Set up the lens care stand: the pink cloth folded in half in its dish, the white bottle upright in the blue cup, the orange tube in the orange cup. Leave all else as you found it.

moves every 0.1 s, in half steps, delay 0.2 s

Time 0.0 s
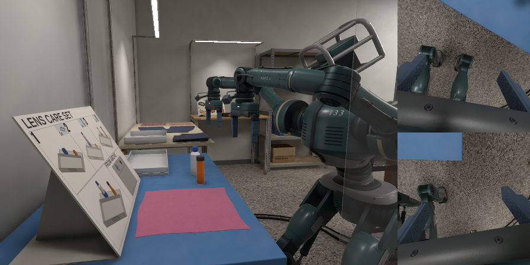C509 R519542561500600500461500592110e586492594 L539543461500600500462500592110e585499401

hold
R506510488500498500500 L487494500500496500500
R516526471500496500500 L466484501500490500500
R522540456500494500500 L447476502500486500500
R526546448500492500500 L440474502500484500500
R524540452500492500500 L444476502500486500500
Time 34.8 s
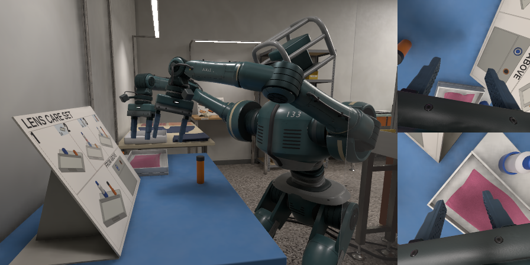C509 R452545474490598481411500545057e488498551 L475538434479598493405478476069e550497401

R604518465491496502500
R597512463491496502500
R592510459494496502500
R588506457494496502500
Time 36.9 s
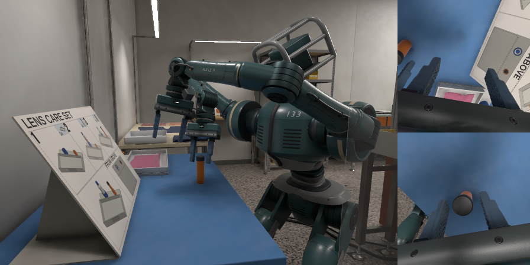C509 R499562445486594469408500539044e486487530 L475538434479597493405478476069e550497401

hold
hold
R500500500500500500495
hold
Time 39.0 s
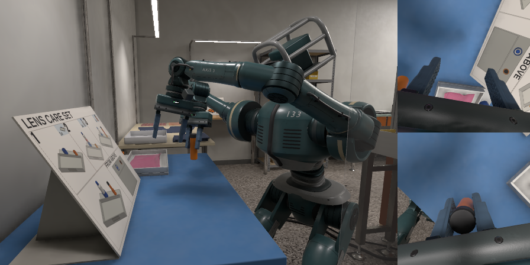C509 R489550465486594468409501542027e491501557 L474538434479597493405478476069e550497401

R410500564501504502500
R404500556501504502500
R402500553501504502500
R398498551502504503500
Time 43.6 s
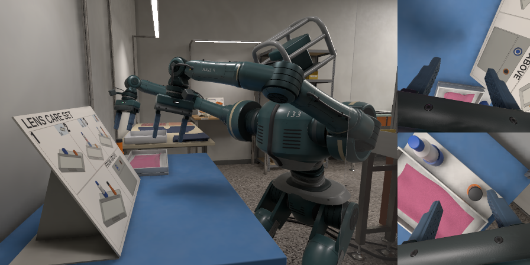C509 R418537515482594470413499549078e492511564 L475538434479598493405478476069e550497401

R521488502
R507496500500500500500
hold
hold
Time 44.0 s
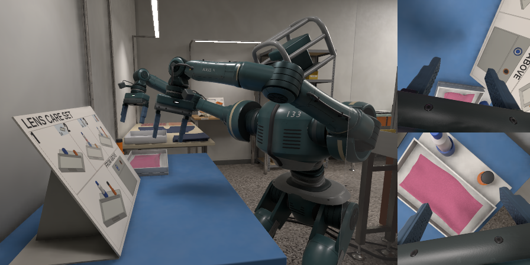C509 R425532516483594470413500549110e493513567 L475538434479598493405478476069e550497401

hold
hold
hold
hold
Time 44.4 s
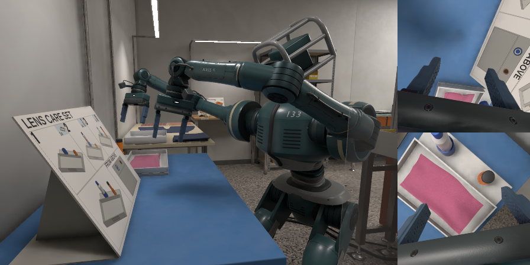C509 R425532516483594470413500549110e493513567 L475538434479597493405478476069e550497401

hold
hold
hold
hold
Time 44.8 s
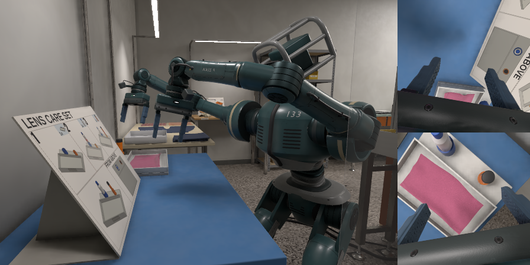C509 R425532516483594470413500549110e493513567 L475538434479597493405478476069e550497401

done
